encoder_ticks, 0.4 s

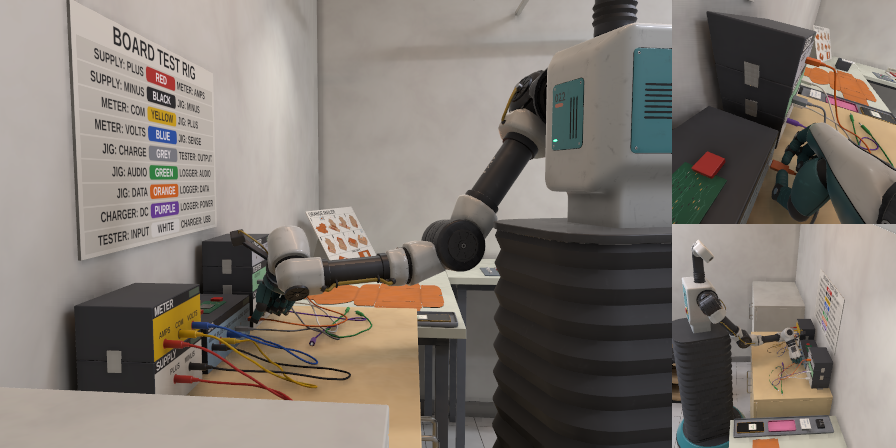R joints 31 -5 56 -50 -83 124, 564 -316 903, 39 -17 -91, -32 -95 4, 2, tips 18 34 107, 19 57 108, 6 45 63, -10 43 56, -22 42 51. Torso joints 449. Base. Camera 604 843 1198, -18 -98 -8, -98 18 -1
2396,1991,2686,1478,1106,3454,2,18,34,107,19,57,108,6,45,63,-10,43,56,-22,42,51,449,0,0,2048

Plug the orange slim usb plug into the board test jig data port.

2421,1996,2662,1495,1088,3430,0,22,54,95,23,38,94,6,45,63,-10,43,56,-22,42,51,449,0,0,2048
